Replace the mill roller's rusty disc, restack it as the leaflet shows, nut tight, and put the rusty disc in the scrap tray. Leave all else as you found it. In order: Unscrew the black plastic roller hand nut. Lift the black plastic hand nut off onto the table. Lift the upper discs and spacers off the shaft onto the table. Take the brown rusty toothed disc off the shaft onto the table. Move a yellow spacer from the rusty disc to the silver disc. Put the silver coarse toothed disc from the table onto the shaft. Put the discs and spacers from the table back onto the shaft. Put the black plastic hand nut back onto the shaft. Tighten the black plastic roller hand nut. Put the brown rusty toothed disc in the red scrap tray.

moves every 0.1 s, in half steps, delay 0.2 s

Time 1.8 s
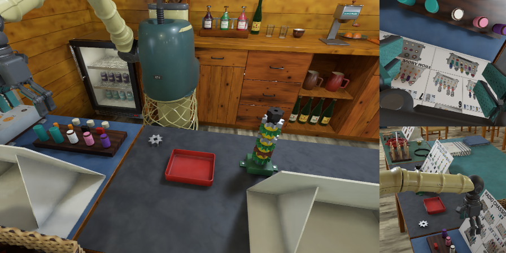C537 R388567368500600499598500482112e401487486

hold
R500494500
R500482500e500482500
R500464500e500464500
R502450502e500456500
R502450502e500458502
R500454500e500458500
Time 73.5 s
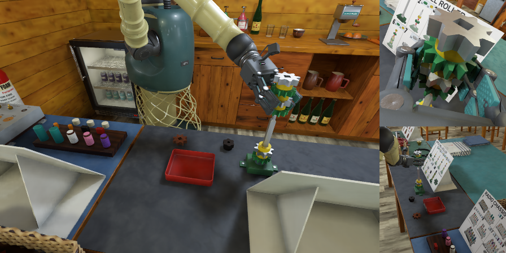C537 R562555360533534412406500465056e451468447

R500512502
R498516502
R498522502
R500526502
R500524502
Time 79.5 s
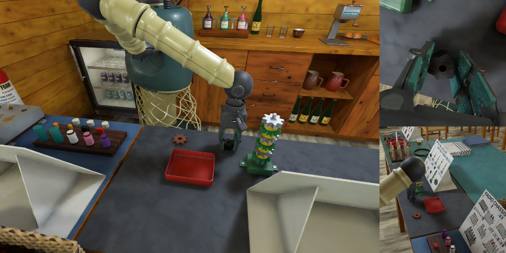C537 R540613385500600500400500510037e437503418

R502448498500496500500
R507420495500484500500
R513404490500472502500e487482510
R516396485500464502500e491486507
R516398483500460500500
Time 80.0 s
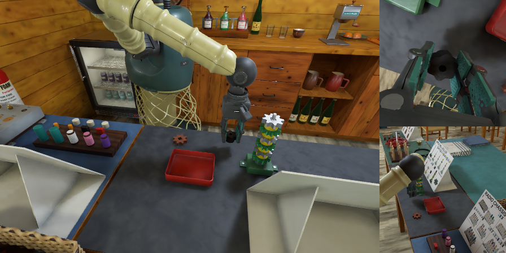C537 R541597384500600500400500498037e434498421

R518400483500458500500
R520398483500456500500
R520396483500456500500
R521402481500458500500e517490508
R530416471498460500500e533500503
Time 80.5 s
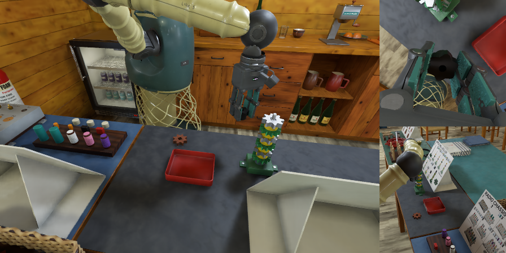C537 R546569379500600500409500459037e435494423

R540438460498466500500
R553468446500474500500
R560492439500480500500
R553506448498488500500
R537508464498494500500
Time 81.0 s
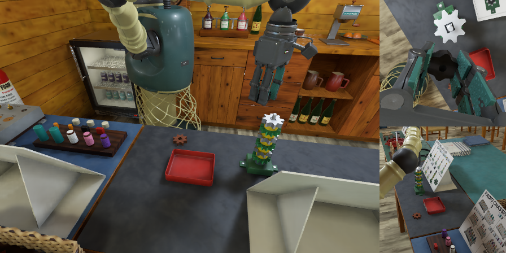C537 R557555367500600501425501434037e451497423

R518504483
hold
hold
hold
R500506500
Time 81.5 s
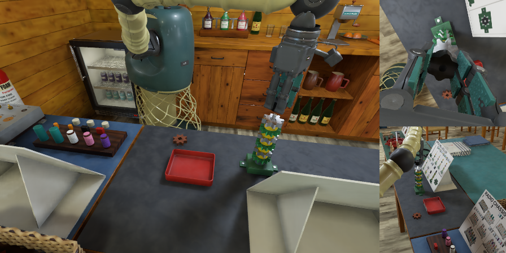C537 R562556362500600500427500432037e459500423

R498512498
R496514499
R498512500
R500508502
R500506502
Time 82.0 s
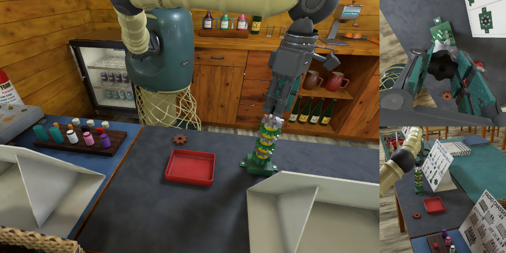C537 R561559361500600500427500432037e458500422

R500508500
R500510500
R500512502
R500512502
hold
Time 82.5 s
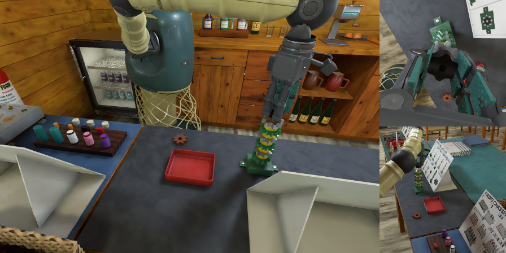C537 R561562361500600500427500432037e458501422

hold
R500502502500544500500e502496502
R500502502500590500500
R500502502500606502500
R500502502500608502500e510480515
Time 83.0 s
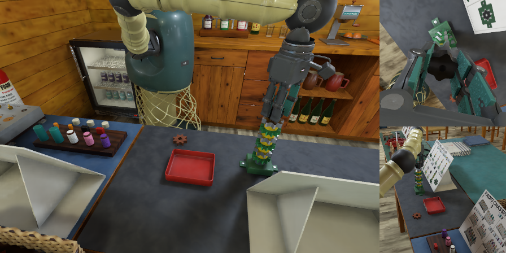C537 R561562361500600500409500459037e458500423

R500502502500608502500
R500502502500606502500
R500502502500606502500
R502502502500606502500e519480519
R502502502500606502500
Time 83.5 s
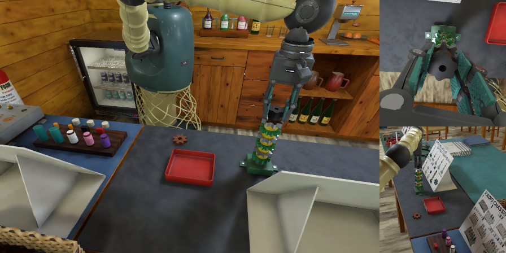C537 R561562361501600500417501556037e462493428

R502502502502606502500
R502502502502608502500
R502502502503612504500e528482522
R502502502503612504500
R502502502502612502500
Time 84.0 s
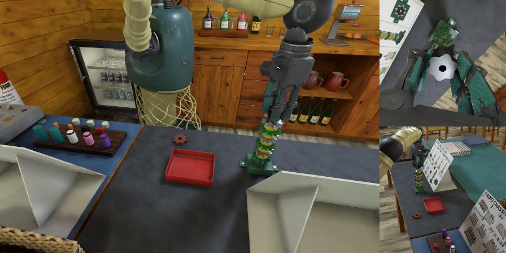C537 R561562361501600499506501600037e467486434

R502502502502612502500
R502502502502612502500
R502502502502612502500e534488527
R502502502502612502500
R502502502502612502500
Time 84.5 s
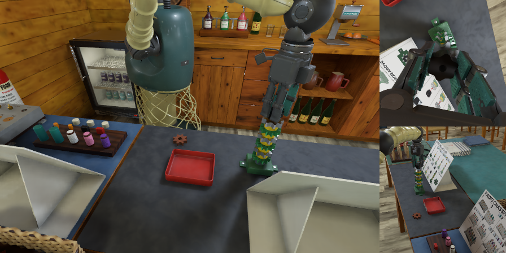C537 R561562362500600499590500543037e476481443

R502502502502612502500
R502502502500614502500e541492528
R502502502500614502500
R500502502502612502500
R500502502501612504500
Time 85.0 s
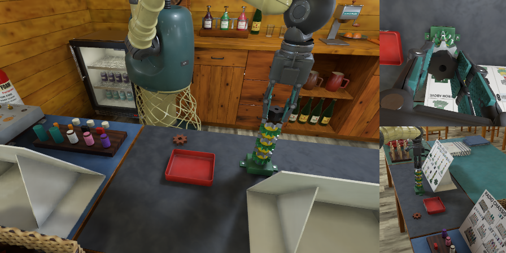C537 R562562362501600500581499442037e486477451

R500502502501610504500
R500502502503610504500
R500500502503586504500e533508519
R500500502502542502500
hold
